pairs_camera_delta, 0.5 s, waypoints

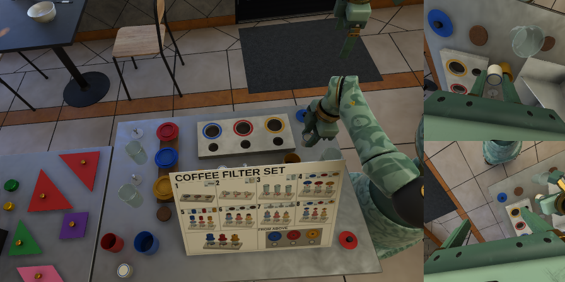R 368 -288 740, 9 51 85, -14 85 -50, 110. L 298 -9 813, -10 52 85, 5 85 -52, 34. Base. Camera 838, -9 -51 -85

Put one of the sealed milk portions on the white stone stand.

R: position x=+0 y=+1 z=+0 | L: position x=+0 y=+0 z=+0 grip=-6 | base forward=+3 left=-76 turn_left=+8.3
